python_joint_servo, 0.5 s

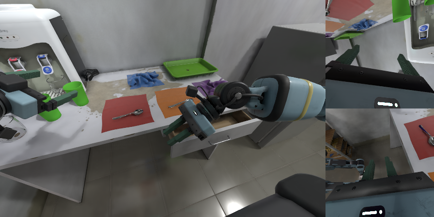R joints 121 63 -87 127 -61 44 -40, 431 -104 206, -1 81 -59, 100 0 -1, 30. L joints 132 63 -88 123 37 -39 36, 629 198 331, 86 -42 -27, 50 75 43, 110. Torso joints 239. Base. Head -17 43. Camera 243 -24 516, 70 -22 -68, -29 -96 0
right.servo_j([2.113, 1.099, -1.516, 2.212, -1.071, 0.762, -0.702])
right.gripper.move(0.030)
left.servo_j([2.299, 1.102, -1.536, 2.140, 0.642, -0.676, 0.620])
left.gripper.move(0.110)
torso.move(0.239)
base.move(0.000, 0.000, 0.000)
head.move(-0.299, 0.752)

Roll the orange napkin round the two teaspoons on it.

right.servo_j([2.111, 1.098, -1.517, 2.211, -1.072, 0.761, -0.703])
left.servo_j([2.214, 1.131, -1.554, 2.151, 0.056, -0.209, 0.342])
torso.move(0.240)
head.move(-0.301, 0.751)
